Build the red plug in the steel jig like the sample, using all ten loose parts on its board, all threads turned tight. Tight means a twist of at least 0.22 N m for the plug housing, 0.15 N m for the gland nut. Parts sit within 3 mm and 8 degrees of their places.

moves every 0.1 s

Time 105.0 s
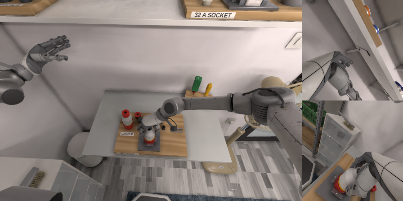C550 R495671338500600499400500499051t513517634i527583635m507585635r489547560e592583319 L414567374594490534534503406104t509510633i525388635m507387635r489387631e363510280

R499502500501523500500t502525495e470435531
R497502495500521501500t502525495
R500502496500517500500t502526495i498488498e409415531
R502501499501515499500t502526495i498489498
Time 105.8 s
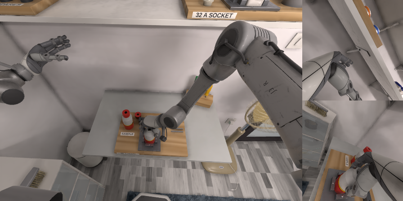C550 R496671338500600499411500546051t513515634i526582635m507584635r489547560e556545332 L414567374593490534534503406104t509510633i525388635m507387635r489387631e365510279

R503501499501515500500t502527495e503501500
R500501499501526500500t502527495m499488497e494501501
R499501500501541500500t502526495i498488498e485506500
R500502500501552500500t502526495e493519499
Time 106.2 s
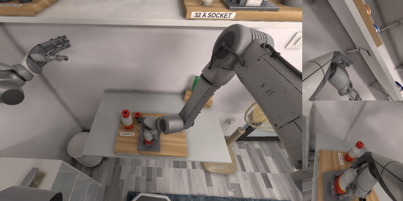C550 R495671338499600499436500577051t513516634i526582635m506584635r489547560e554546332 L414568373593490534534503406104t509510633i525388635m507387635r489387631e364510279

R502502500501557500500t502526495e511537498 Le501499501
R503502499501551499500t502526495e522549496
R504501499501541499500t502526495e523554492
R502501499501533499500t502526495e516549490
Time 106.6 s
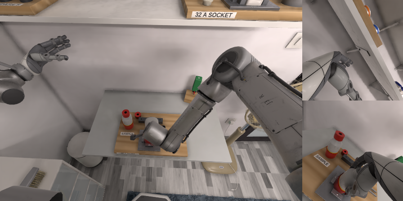C550 R496671339499600499501501600051t513516634i526582635m506584635r489547560e561564330 L414567374593490534534503406104t509510633i525388635m507387635r489387631e364510279

R502501499501531500500t502526495
R501501499501531500500t502527495e499536490
R501501499501531500500t502526495e497536488
R501501499501528500500t502526495
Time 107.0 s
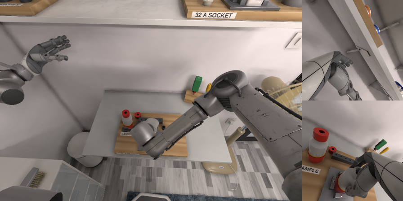C550 R496671338499600499542501591051t513516634i527582635m506583635r489547560e563580326 L414568373593490534534503406104t509510633i525388635m507387635r489387631e364510279

R501501499501523500500t502527495
R501501499501516500500t502527495
R499501500501509500500t502526495m500491498
Rt502526495i497487498
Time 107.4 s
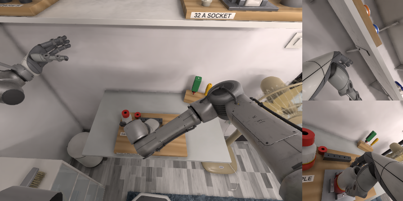C550 R496671338500600500561500579050t513516634i527583635m506581635r489547560e560586324 L414568374593490534534503406104t509510633i525388635m507387635r489387631e364510280

Rt502526495m500492498
Rt502525496
R499500501t501512499i499494499m500496499
Rt500499500i500500499m500499500
Ri500501500m500501500
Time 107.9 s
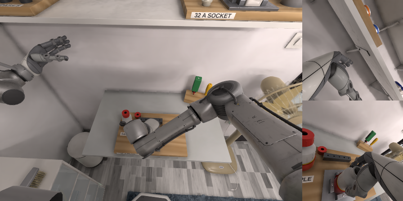C550 R496671338500600500561500579052t513514634i527583635m506582635r489547560e560586324 L414568374594490534534503406104t509510633i525388635m507387635r489387631e364510280

hold
Rt500501500i500501501m500501500
Rt500500499i500502500m500502500
R500500499500500500500t499496500i500505500m500506500r500499501
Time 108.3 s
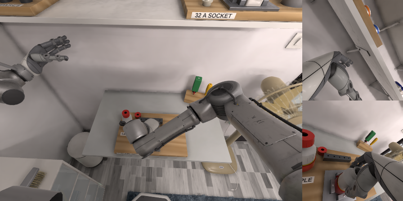C550 R496671338500600500562500578055t512513634i527585636m506583635r489547560e560586324 L414568374593490534534503406104t509510633i525388635m507387635r489387631e364510279

Rt499493500i499508500m500511500r500498505
Ri499507500m500508500r500497507
Rt500498500i499504500r500498507
Rt500501500r500499506
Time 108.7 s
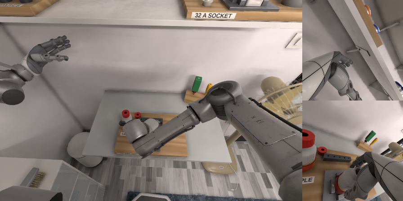C550 R496671338500600500562500578071t511507634i526593636m506593635r489544567e560586324 L414568374593490534534503406104t509510633i525388635m507387635r489387631e364510279

Ri499500500
R501496499
R501489499r500500501
R501484499
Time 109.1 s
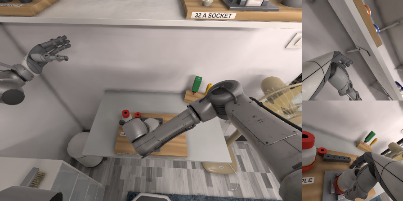C550 R496669338500600500562500578070t512508634i526594636m506593635r489543571e561585324 L414568374593490534534503406104t509510633i525388635m507387635r489387631e364510279

R501483499e501486506
R501487499
R501494500
hold
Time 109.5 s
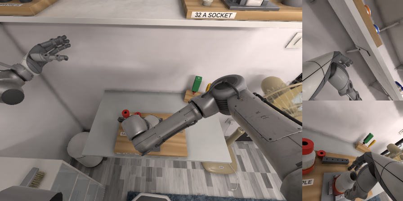C550 R496664338500600500562500578070t512508634i525594636m506593635r489543571e561581325 L414567374593490534534503406104t509510633i525388635m507387635r489387631e364510279

hold
hold
Ri500501500m500499500
Rt499495501i497506501m499485496
Rt498489501i494512501m499467479
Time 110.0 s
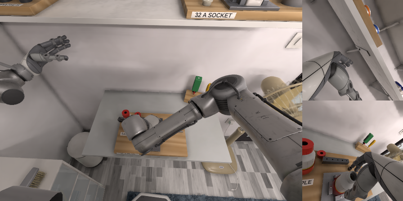C550 R496664339500600500562500578070t511504634i524599637m506582632r489543571e561581325 L414567374593490534534503406104t509510633i525388635m507387635r489387631e364510279

Rt498485499i494512499m500459456
Rt498488498i494511497m501473454
hold
Ri498506498
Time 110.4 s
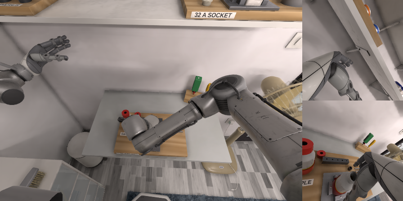C550 R496664338500600500562500578072t509490633i517609635m507547582r489543571e561581325 L414567373593490534534503406104t509510633i525388635m507387635r489387631e363510279

Rm500499496
Rt500501501i500501500
R502495500501499502500t501507501i500496501m500500499
R504487500503498504500t502510501i500492501
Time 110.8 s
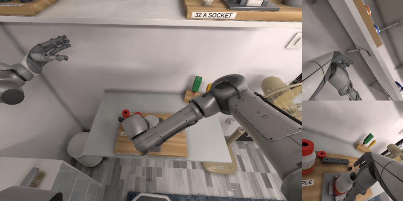C550 R496662339498600501561500579068t509493634i516607636m506547580r489543571e562581326 L414567374593490534534503406104t509510633i525388635m507387635r489387631e364510279

R509479502505497506500t502510500i500491500
R514474505506496508500t501505499i500491500
R521476509507495509500t501504499i500491500e537477502
R526483512507495509500t501507500i500490500
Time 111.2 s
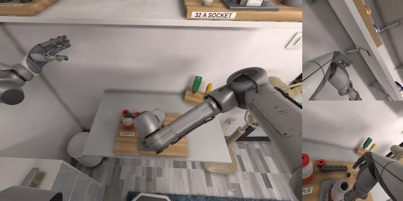C550 R502653342487599509556500583052t511503634i517595636m507547580r489543571e573575327 L414568373594490534534503406104t509510633i525388635m507387635r489387631e364510279

R530493515506495510500t502509500i500490500e550493490
R531502516506495510500t502510500i500490500e557513479
R531511516506495510500t502510500i500490500e556525471
R530518515507495510500t502510500e549521471
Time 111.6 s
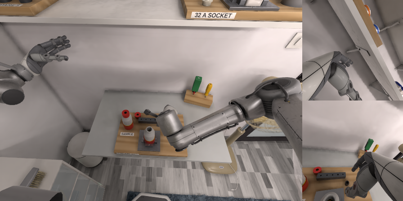C550 R513654349473595515551501586033t513516634i517582636m507547580r489543571e594578319 L414568373594490534534503406104t509510633i525388635m507387635r489387631e363510279

R526524513507495511500t502509500i500495499e542522469
R522529510506495511500t501503500i500498499e536527466
R519533508506495511500t499501500i500492499m500500499r500500499e529529466
R516534507506495511500t500498500i499500500m500500501r501500500e524532464
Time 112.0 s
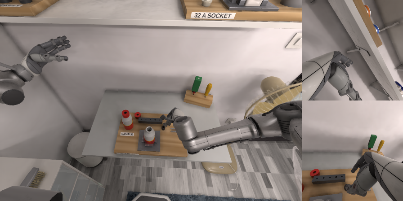C550 R520665354458589520544500590024t514521634i517575635m507547579r489543571e609588307 L414568374593490534534503406104t509510633i525388635m507387635r489387631e363510279

R512536505506495511500t500502500i499500500m500500501r500500501e519539459
R509538502505495511500t500504500i500498500r500500501e514545454
R507535500505496510500t501514498i502487498m500500497r500500497e508542456
R505530499504497509500t500502500i500500501m500500499r500500499e502536461
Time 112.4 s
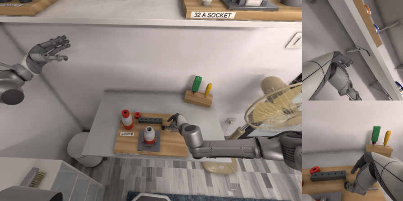C550 R523678356445581522538500593013t515529633i517569634m507547579r489543570e615605290 L414567374594490534534503406104t509510633i525388635m507387635r489387631e363510279

R503520499503498506500m500500501r500500501e499524473
hold
R501504500501500502500r500500501
hold
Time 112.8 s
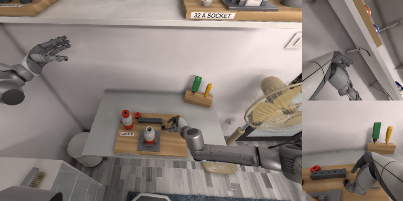C550 R523682356442578522536500593021t514525634i517576636m507547580r489543572e615611283 L414568374593490534534503406104t509510633i525388635m507387635r489387631e363510280

hold
R500501499
R497506500
R493512502e490511498
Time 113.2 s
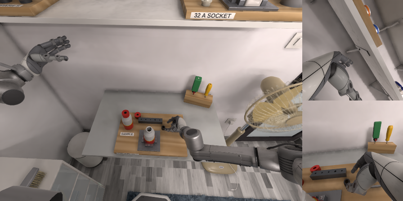C550 R523682356441578523536500593021t514525634i517576636m507547580r489543572e614612282 L414568374593490534534503406104t509510633i525388635m507387635r489387631e363510280

R491518503e485518493
R491520503e484517494
R493517502
R495512501t500502500i499496499
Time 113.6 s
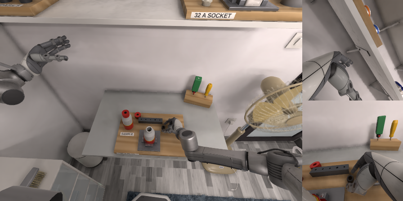C550 R519689358441578522536500593021t514525634i516576636m507547580r489543572e608619280 L414568374593490534534503406104t509510633i525388635m507387635r489387631e364510280

R498507500t501505500i500493499
R499503500i500494500
Rt500504500i500496500
Rt500504500i500495500
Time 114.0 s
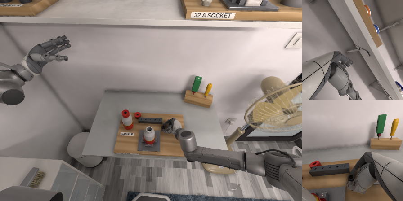C550 R518691358441578523536500593013t515530634i516570636m507547580r489543572e606620280 L414568374593490534534503406104t509510633i525388635m507387635r489387631e363510280

R501501499i500495500
Rt500499500i500499500
Rt500504499i501496499m500500499r500500499
Rt500509497i501492497m500500497r500500497
R500495499t501512497i502490497m500500496r500500497
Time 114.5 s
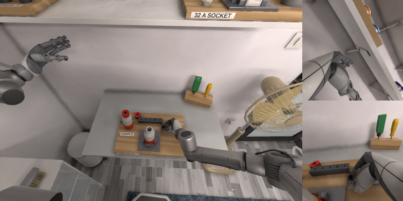C550 R518691358441578523536500593010t515531634i517567635m507547578r489544570e606620280 L414568374593490534534503406104t509510633i525388635m507387635r489387631e363510280

R500485498t501511497r500500497
R499471497t501511497i502490497m500500497r500500497e512484511
R496458495t501511498i501490497m500500497r500500497e515478515
R493448493t501511498m500500497r500500497e515475517
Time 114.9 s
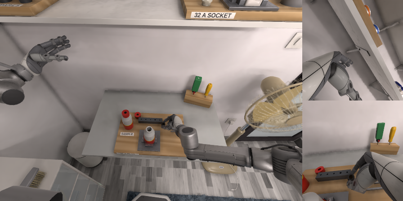C550 R517677357441578523537500593009t515532634i517567635m507547574r489544566e611615283 L414568374594490534534503406104t509510633i525388635m507387635r489387631e363510280

R489445489t501511498m500500497r500501497e512476517
R483447484e506481517
R477451479t501511497m500500497r500501497e498487516
R471460473e489497514
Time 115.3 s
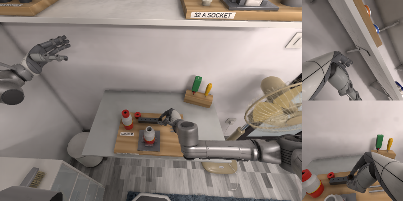C550 R509656350441578523536500593009t515532634i517567635m507547571r489545562e613608288 L414568374593490534534503406104t509510633i525388635m507387635r489387631e363510279

R466472468t501511497m500500497r500501498e480506512
R467487469
R473499476t501511497m500501498r499502499
R483505484
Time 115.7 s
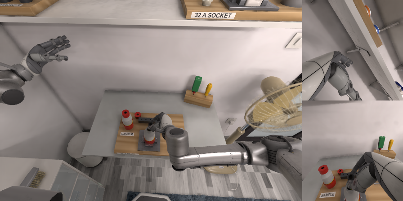C550 R497651339441578523536500593009t516532634i517567635m507548568r489547560e605613291 L414568374593490534534503406104t509510633i525388635m507387635r489387631e364510280

hold
R500502497
hold
R501501499
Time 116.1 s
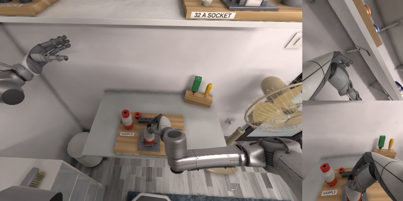C550 R496652338441578523536500593009t516532634i517567635m507548568r488547560e603615290 L414567374594490534534503406104t509510633i525388635m507387635r489387631e363510280

R501503499
R501507498
R501510498e499500501
R501510498
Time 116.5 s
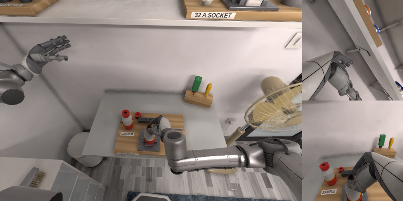C550 R497654338441578523536500593009t516532634i517567635m507548568r488547560e603615289 L414568374593490534534503406104t509510633i525388635m507387635r489387631e364510280

R501509499t501505499i501495499
R501509499t500499500i500499500
R501507499i500501500
R501504498
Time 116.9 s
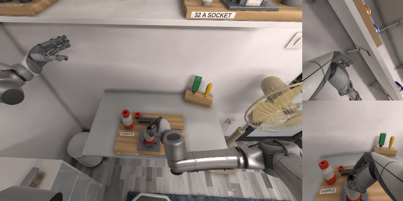C550 R496657338441578523536500593012t515530634i517568636m507548568r488547560e603616288 L414567374593490534534503406104t509510633i525388635m507387635r489387631e364510279

Rt500500499i500501500
Rt500499500i500501500
Rt499495500i500505500m500500501
Rt499495500i499506499m500500502r500498505
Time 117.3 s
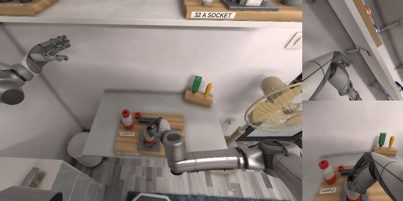C550 R497658338441578523536500593017t515527634i517572636m507548568r488547560e603616288 L414567374593490534534503406104t509510633i525388635m507387635r489387631e364510279

Ri499505500m500498508r500499505
Rt500499500m500498508r500499506
R501498499m500499508r501499505
R501491499m500501504r501499505
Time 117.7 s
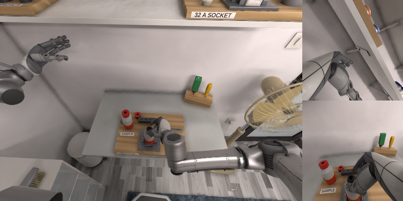C550 R497657338441578523536500593020t514525634i516576636m507546578r489545568e603616288 L414567374593490534534503406104t509510633i525388635m507387635r489387631e364510279

R501489499m500500502r500498504
R500493499m500501502r500499502
hold
hold
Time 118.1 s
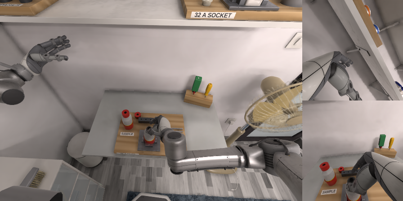C550 R496654338441578523536500593020t514525634i516576636m507547580r489543571e603616289 L414567374593490534534503406104t509510633i525388635m507387635r489387631e364510279

hold
Ri500501500
Rt499493502i501510502m499501507
Rt497481502i503522502m498511533
Rt496474500i507528500m497535549
Rt496474497i505521498m500555541
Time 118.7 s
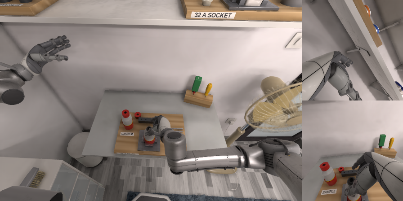C550 R496654338441578523536500593045t512512636i518593638m505552605r489543571e603616289 L414567374593490534534503406104t509510633i525388635m507387635r489387631e364510279

Rt497483497i506514497m502550519
Rm502530504
Rm501513500
Rt500499500
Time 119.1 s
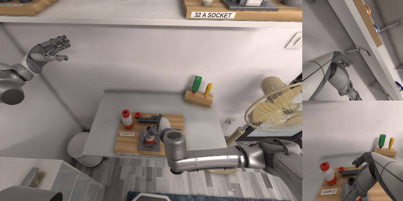C550 R496654338441578523536500593104t509490633i525612635m507611635r489543571e603616289 L414567374593490534534503406104t509510633i525388635m507387635r489387631e364510279

R501499500500498499500t501505501i500497501m500495500e501492508
R499496504500495498500t501509501i500493501m500490500
R497493509499491497500t502511500i500491500m500488500
R494491515498486495500t501507500i500491499m500489500
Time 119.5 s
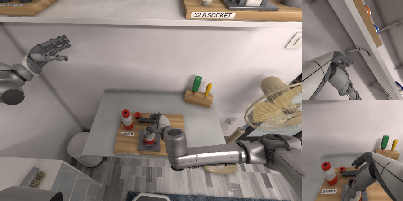C550 R496653339442579520532500595093t510496634i525606636m507604635r489543571e604612293 L414567374593490534534503406104t509510633i525388635m507387635r489387631e364510280

R490491523498480492500i500491499m500490500e501458537
R486493531499475490500t501503499i500490500m500490500e496448545
R483497536499471489500t501507500i500490500m500495500e489443547
R482502538500469488500t502509500i500494500m500495500e480441546
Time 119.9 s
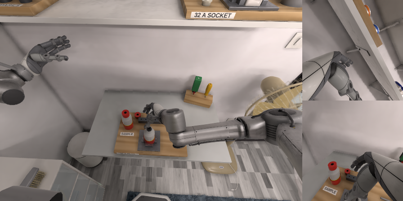C550 R491651349448586502503500600073t511503634i525594635m507591635r489543571e602594309 L414568374593490534535503406104t509510633i525388635m507387635r489387631e363510280

R481506538502468488500t502510500i500495500m500496500e471442543
R482511537504467488500t500501500i500498500m500498500
R483517534505467488500t500505500i500494500m500495499r500500498
R484522531506468489500t500502500i500498500m500499500r500500501
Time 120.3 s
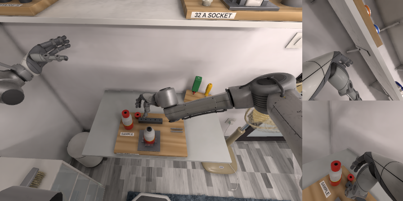C550 R483655363467593485458500591060t512512634i525588635m506587635r489543571e587573324 L414568373593490534535503406104t509510633i525388635m507387635r489387631e363510279

R485527528508468490500t500501500r500500501
R487530525509468491500t500505500i500498500m500498500r500501500
R489532521510468492500t500502500i500501500m501500500r499500500
R491533517511469493500i500501500m500501500r500499500
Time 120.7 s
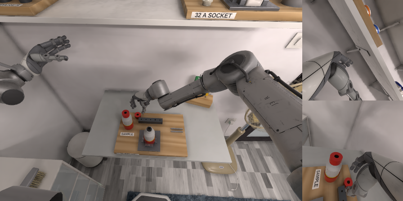C550 R478668375490598485419500558052t513517634i525584635m507584635r489544571e560564330 L414568373593490534535503406104t509510633i525388635m507387635r489387631e364510279

R493532511511472494500r500499500e448521494
R495528506510476496500e466530490
R498524503507481498500e479533487
R499517502505487499500e486528489
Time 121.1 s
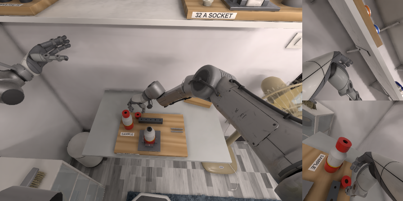C550 R476680380499600497403500526054t513516634i525586635m507586635r489543571e545574326 L414568373593490534535503406104t509510633i525388635m507387635r489387631e364510279

R500511500503492499500e491518491
hold
hold
hold
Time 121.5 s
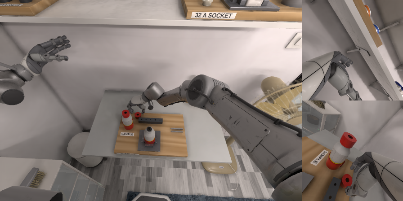C550 R475683380500600499402500519054t513516634i525586635m507586635r489543571e543579324 L414568373593490534534503406104t509510633i525388635m507387635r489387631e364510279

hold
hold
R500509498
R500518498e492528487
R500521498e491534482
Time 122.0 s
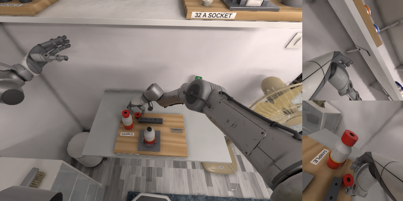C550 R475686380500600499402500519054t513516634i525586635m507586635r489543571e541584322 L414567373594490534534503406104t509510633i525388635m507387635r489387631e364510279

R501516498t500502500i500499500m500498500e492529484
R501509498501500500500t501505500i500495500m500495500e493519489
R501505498e496510493
Rt501505500i500495500m500495500e498504497
